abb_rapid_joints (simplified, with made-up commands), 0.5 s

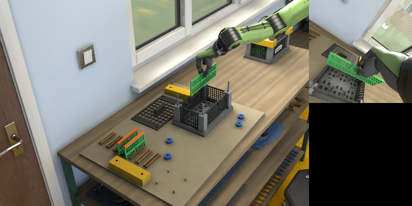R joints 20 42 79 -96 79, 472 -570 244, 0 -5 -100, -4 -100 5, 0, tips 15 39 125, 24 53 126, 6 55 126, -10 43 56. Torso joints 921. Base. Camera 1667 200 1037, -62 -56 -55, -64 77 -6
MoveAbsJ [20.1,42.2,78.8,-95.6,78.6], v10, fine, tool0;
g_MoveTo 0.2;
Set_thumb [14.7,38.8,125.2];
Set_index [23.5,53.0,125.8];
Set_middle [5.8,55.1,125.7];
Set_ring [-10.0,43.0,56.0];
Set_torso [921.1];
Set_base [0.0,0.0,0.0];

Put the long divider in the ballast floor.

MoveAbsJ [20.0,42.3,79.0,-95.8,78.7], v100, fine, tool0;
Set_thumb [18.2,54.7,119.9];
Set_index [21.2,42.7,121.0];
Set_middle [5.3,49.2,123.0];
Set_ring [-10.0,43.1,56.0];
Set_torso [884.8];
